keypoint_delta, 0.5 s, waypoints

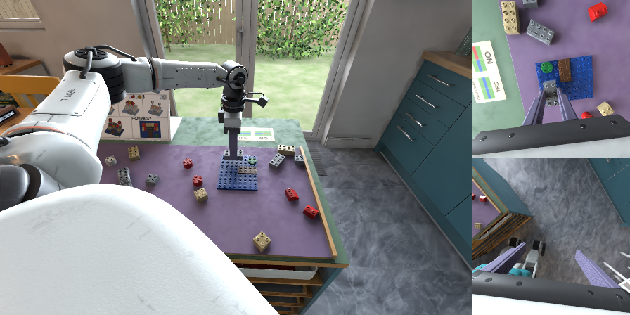R 396 157 -90, 0 100 0, 67 0 -74, 128. L -9 444 540, 0 100 -1, -4 -1 -100, 30. Base. Head 48 41. Camera 504, 0 66 75, 100 0 0

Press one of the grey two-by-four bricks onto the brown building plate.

R500500500 L499508500503500530501500470 E500500
